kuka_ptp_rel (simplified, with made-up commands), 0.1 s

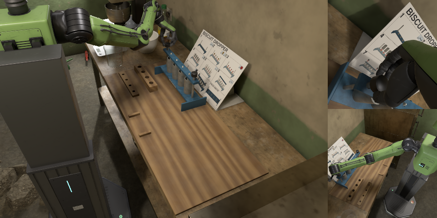R joints 39 46 57 -102 54, 448 -622 222, -28 12 -95, -3 -99 -11, 25, tips 14 26 124, 24 67 125, 6 66 124, -10 40 63. Torso joints 887. Base. Camera -906 -228 969, 72 -20 -66, -26 -96 0

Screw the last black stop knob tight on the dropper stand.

PTP_REL {A1 1.99, A2 -0.26, A3 -3.09, A4 -1.97, A5 11.44}
GRIP(9.4)
SET_thumb({thumb_x 0.1, thumb_y 1.7, thumb_z -1.0})
SET_index({index_x -0.1, index_y -1.0, index_z -1.0})
SET_ring({ring_x 0.0, ring_y 0.0, ring_z -1.0})
